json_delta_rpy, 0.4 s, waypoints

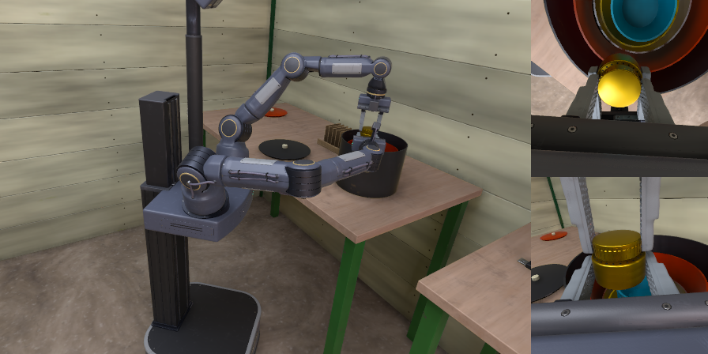R 581 201 234, 0 100 0, 100 0 0, 54. L 581 202 266, -1 0 -100, 100 -8 -1, 46. Base. Camera 444 -1160 681, -16 88 -44, 98 21 6

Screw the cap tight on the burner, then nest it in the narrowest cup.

{"right": {"position": {"x": -0.1, "y": -0.2, "z": 0.0}, "rotation": {"roll": 0.2, "pitch": 0.0, "yaw": 0.1}, "grip": 0.40}, "left": {"position": {"x": 0.0, "y": -0.2, "z": -0.1}, "rotation": {"roll": -0.4, "pitch": -0.4, "yaw": -48.1}, "grip": 0.36}, "base": {"forward": -0.1, "left": 0.1, "turn_left": 0.0}}
